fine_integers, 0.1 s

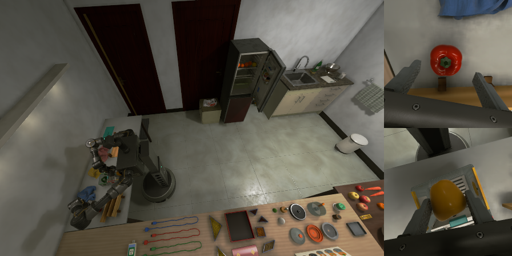R 308 22 122, -38 3 -93, 10 100 0, 58. L 522 340 118, 6 -4 -100, -46 -89 0, 90. Base. Camera -473 749 1702, -11 -60 -79, -98 21 -3
30792,2198,12212,-1367,-27488,-215,5787,52193,34043,11806,30311,-7384,1028,9026,0,0,0

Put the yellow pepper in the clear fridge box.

30728,2262,9694,-1375,-27503,-237,5641,52188,34046,11808,30310,-7383,1028,9026,6,0,2
